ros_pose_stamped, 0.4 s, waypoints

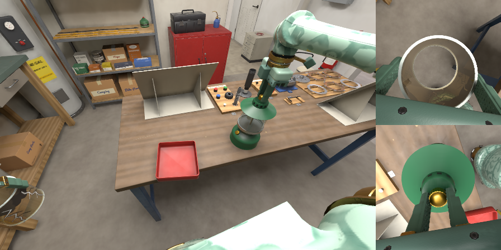R 442 -442 1122, 0 1 -100, -95 30 0, 24. L 406 407 1035, 36 10 -93, 26 -96 0, 103. Base. Head -20 47. Camera 119 -27 1444, 64 -23 -73, -34 -94 0
right_pose: {position: {x: 0.4421, y: -0.4415, z: 1.1219}, orientation: {x: -0.590, y: 0.807, z: 0.003, w: 0.002}}
right_gripper: {position: 0.0244}
left_pose: {position: {x: 0.4058, y: 0.4068, z: 1.0348}, orientation: {x: -0.973, y: -0.130, z: -0.187, w: 0.025}}
left_gripper: {position: 0.1034}
base: {forward: 0.0000, left: 0.0000, turn_left: 0.000}
head: {pan: -0.350, tilt: 0.822}

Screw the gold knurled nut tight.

right_pose: {position: {x: 0.4410, y: -0.4429, z: 1.1215}, orientation: {x: -0.184, y: 0.983, z: 0.002, w: -0.005}}
right_gripper: {position: 0.0137}
left_pose: {position: {x: 0.4053, y: 0.4062, z: 1.0358}, orientation: {x: -0.973, y: -0.129, z: -0.188, w: 0.025}}
left_gripper: {position: 0.0935}
base: {forward: 0.0002, left: 0.0002, turn_left: 0.000}
head: {pan: -0.348, tilt: 0.823}
